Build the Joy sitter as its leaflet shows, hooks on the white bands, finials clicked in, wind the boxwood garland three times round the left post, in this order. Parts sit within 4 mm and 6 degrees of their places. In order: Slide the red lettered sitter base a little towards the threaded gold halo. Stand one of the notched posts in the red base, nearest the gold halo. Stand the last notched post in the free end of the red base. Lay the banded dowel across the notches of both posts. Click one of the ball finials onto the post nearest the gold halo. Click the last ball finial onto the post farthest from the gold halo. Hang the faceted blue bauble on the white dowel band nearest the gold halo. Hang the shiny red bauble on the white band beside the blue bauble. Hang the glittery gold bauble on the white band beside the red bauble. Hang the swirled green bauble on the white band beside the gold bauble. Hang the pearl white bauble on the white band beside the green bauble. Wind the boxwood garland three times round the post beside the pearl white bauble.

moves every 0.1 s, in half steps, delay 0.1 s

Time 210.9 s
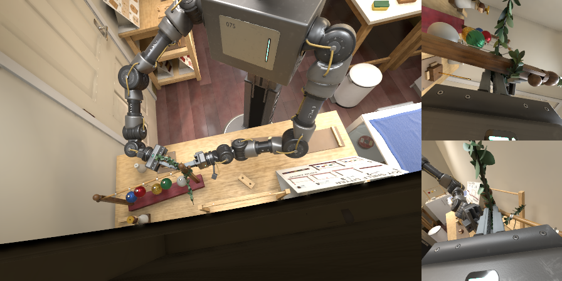C567 R437710301592508461461503408007e395668389 L434727304404499472501400500007e561710322

L498504500462500489500
L498504498460500489500
L498504500460500487500
L498502498464498487500
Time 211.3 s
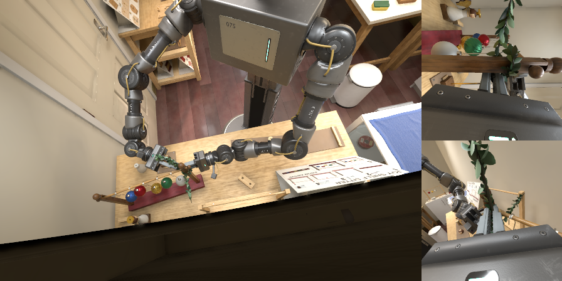C567 R437710301592508461461503408007e395668389 L434727303404499472493404527007e560709320

L500500498472498491500
L500500496496500498500
L500500496522500507500
L500498496538498511500
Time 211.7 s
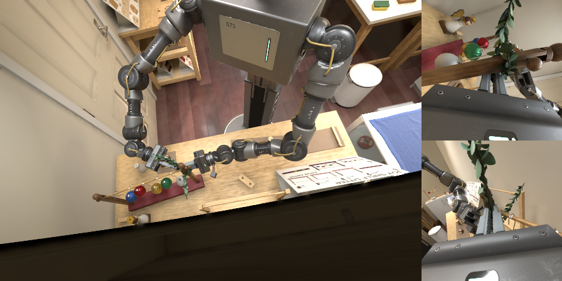C567 R437710301592508461461503408007e395668389 L434728303404500472487411543007e560708319

L500498498540498511500
L500496498540500511500
L500498498540500513500
L502498496540498513500e504506506
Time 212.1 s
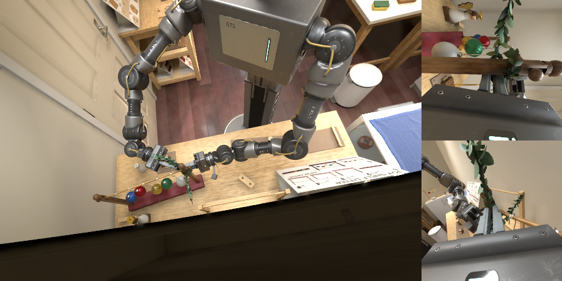C567 R437710301592508461461503408007e395668389 L434727302404500471494402518007e561709321

L502498496538498511500
L502498496534500511500
L500498498530500509500
L500498502520500506500
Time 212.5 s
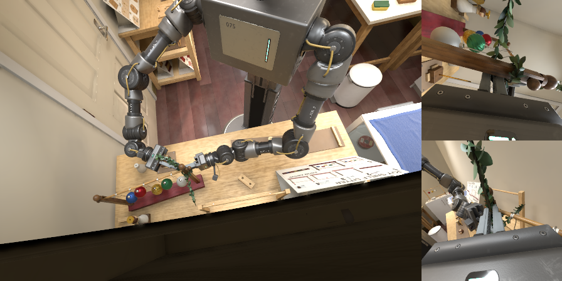C567 R437710301592508461461503408007e395668389 L434727301405500470503400492007e562711322

hold
hold
hold
hold
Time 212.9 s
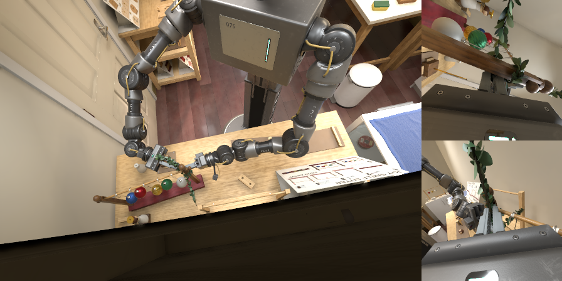C567 R437710301592508461461503408007e395668389 L434727302405500470505402483007e562711323

hold
hold
hold
hold
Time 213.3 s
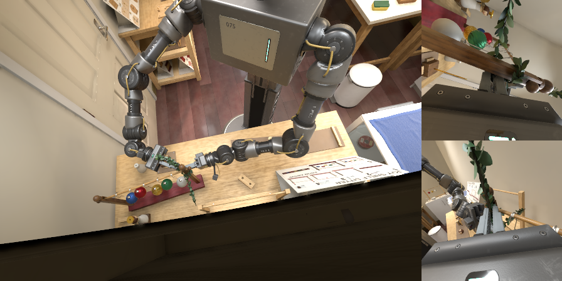C567 R437710301592508461461503408007e395668389 L434727302405500470505402483007e562711323

L500500500500500500515
hold
hold
hold
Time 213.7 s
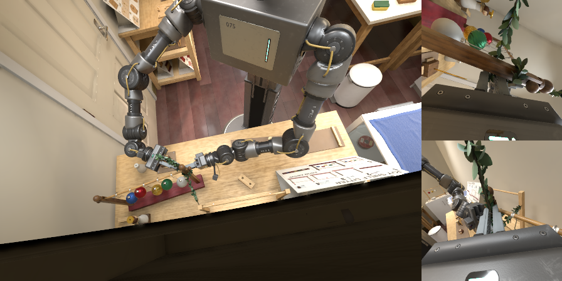C567 R437710301592508461461503408007e395668389 L434727301405500470505402483021e562711323

hold
hold
L502500500498500498500
L512500504490500494500
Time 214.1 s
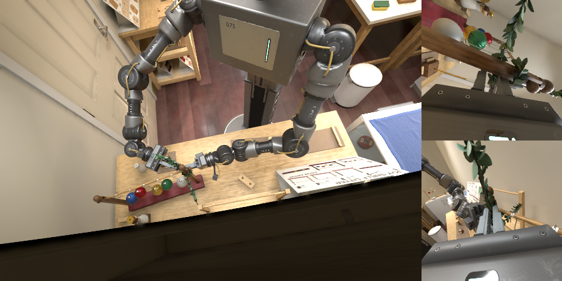C567 R437710301592508461461503408007e395668389 L434727301405500470505402483022e562711323

L528500511480500490500
L550500517478500489500
L568500520482500490500
L580502516498500496500
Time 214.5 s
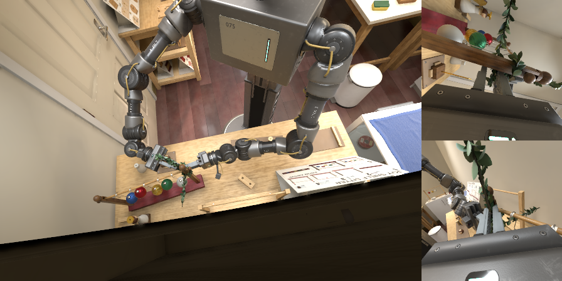C567 R437710301592508461461503408007e395668389 L439727303405502470500400494022e567711322

L582506504512500500500
L571512476522500501500
L555514447524498499500
L536516433526490501500
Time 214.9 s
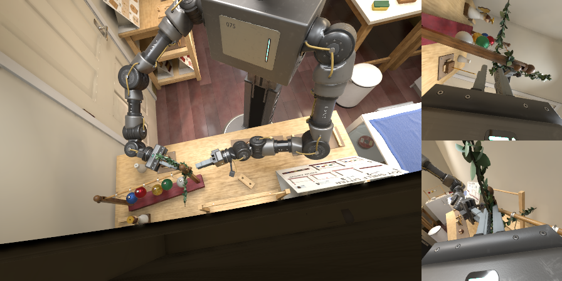C567 R438710301592508461461503408007e395668389 L455728304405506470497401489022e583711320

L524516435526482501500
L515512446522476501500
L511508454518470502500
L507508466516472502500
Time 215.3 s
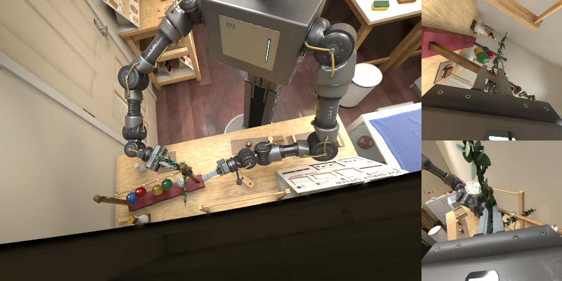C567 R437710301592508461461503408007e395668389 L461731291408511462500404472022e587710319

L505506472512476502500e482512518
L502502482506486502500
L502502494502494500500
hold
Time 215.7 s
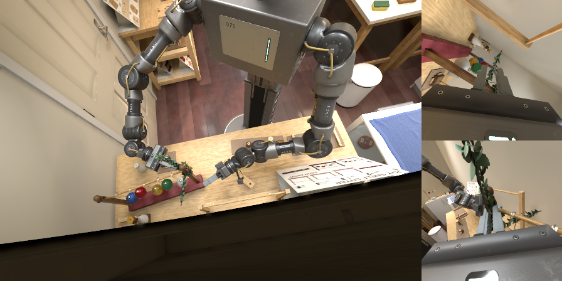C567 R437710301592508461461503408007e395668389 L462732285415514449507407464022e583712322

hold
hold
hold
hold
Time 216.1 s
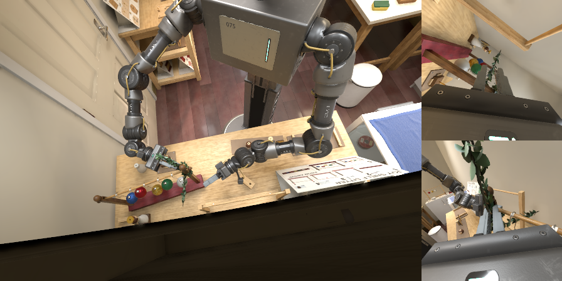C567 R437710301592508461461503408007e395668389 L462732285415514448506407464022e583712323

hold
hold
hold
L478498485492510504508
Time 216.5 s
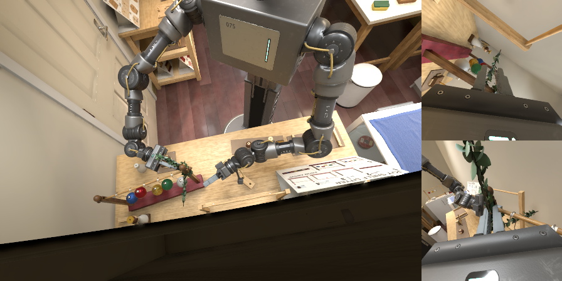C567 R437710301592508461461503408007e395668389 L462732285415514448506407464022e583712323

L457496469482518506500
L443494457476524507500
L441496457476526507500
L443496461478524507500
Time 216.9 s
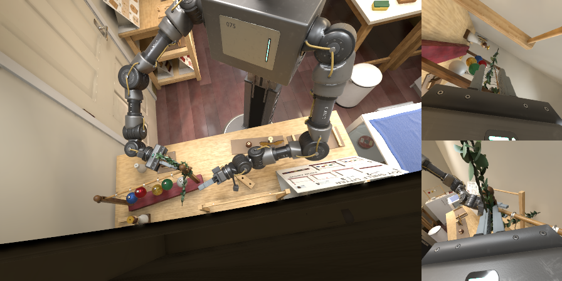C567 R438710301592508461461503408007e395668389 L455732280410506456507404473030e577710318

L445496467482520506500
L447496473488514504500
L451496477494506502500
L454498483498502500500
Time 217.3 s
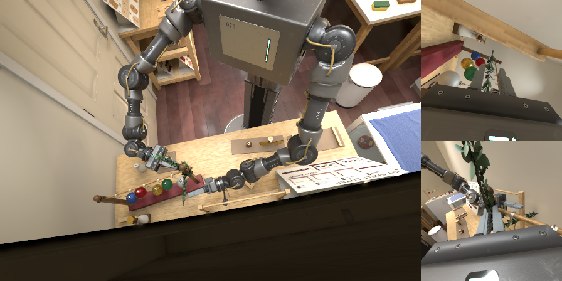C567 R437710301592508461461503408007e395668389 L444731273405497469508401485030e564705314

L460498487
L476498491
hold
hold
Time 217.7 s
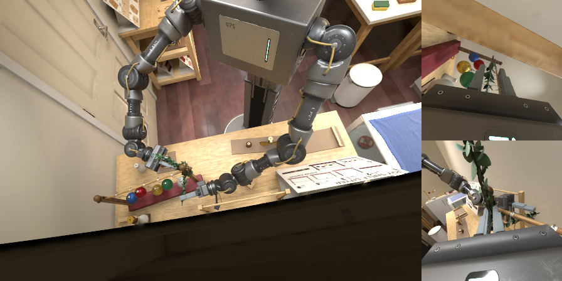C567 R437710301592508461461503408007e395668389 L436730270405496470508401486030e554703314

hold
hold
hold
hold
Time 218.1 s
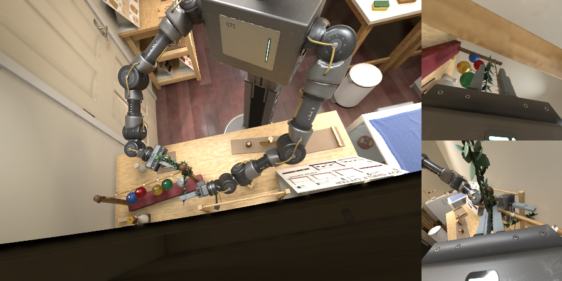C567 R437710301592508461461503408007e395668389 L436731270405497470508401486030e554703314

hold
L500500500500500500496
hold
hold
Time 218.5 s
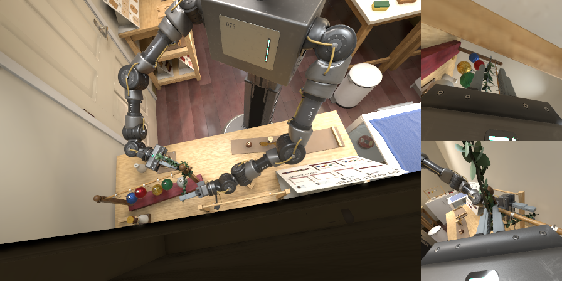C567 R437710301592508461461503408007e395668389 L436731270405497470508401486026e554703314

L500498500500500500496
hold
L500500500500500500496
hold
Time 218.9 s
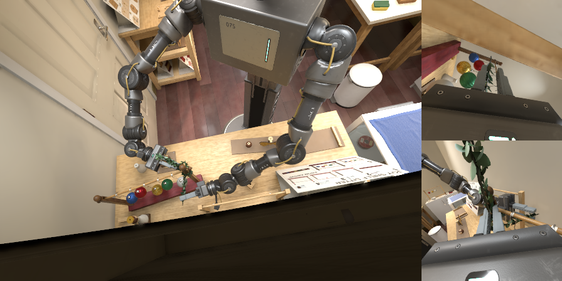C567 R437710301592508461461503408007e395668389 L436731270405497470508401486018e554703314

L500500502500500500496
hold
L500500500500500500496
hold
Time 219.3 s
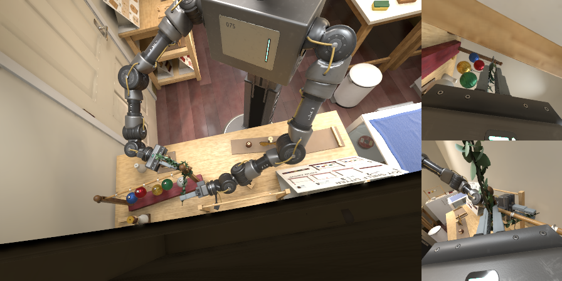C567 R437710301592508461461503408007e395668389 L436731270405497470508401486009e554703314

L500498500500500500497
hold
hold
hold
L500500500500500500497
